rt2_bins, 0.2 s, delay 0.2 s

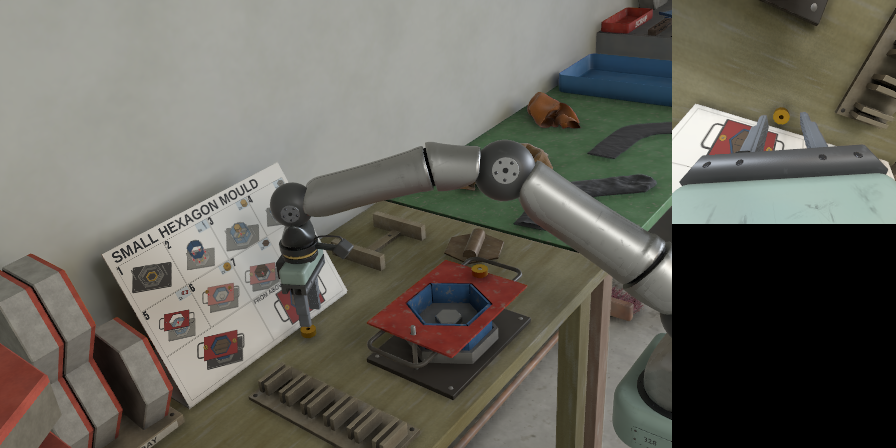R 328 -593 861, 0 1 -100, 91 42 0, 46. Base. Camera 1127 289 1660, -63 -62 -46, -65 75 -11

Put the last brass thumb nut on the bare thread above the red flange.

0 128 127 126 128 128 128 149 128 128 128
